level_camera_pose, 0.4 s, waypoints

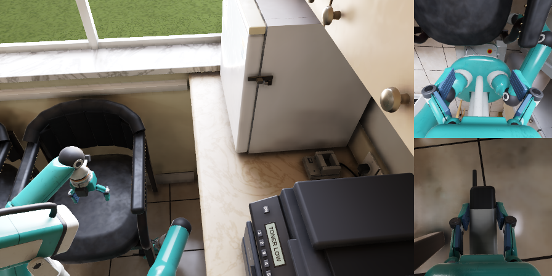R -328 1690 696, -64 77 2, 1 -2 100, 46. L -406 967 588, 0 100 0, 100 0 9, 96. Camera 1755, 0 74 67, 100 0 0
R418923424436577502501498600046 L399742397500600500600500509096

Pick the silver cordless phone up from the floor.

R427912430438579497463474589036
